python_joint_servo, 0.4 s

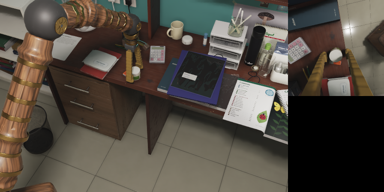R joints -47 41 90 0 49 87, 670 684 36, 0 0 -100, -64 -77 0, 88. Camera 492 -485 1276, 12 62 -77, 97 -23 -4
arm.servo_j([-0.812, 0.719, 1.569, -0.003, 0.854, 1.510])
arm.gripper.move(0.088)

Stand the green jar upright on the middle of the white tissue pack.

arm.servo_j([-0.813, 0.719, 1.570, -0.004, 0.852, 1.511])
arm.gripper.move(0.037)
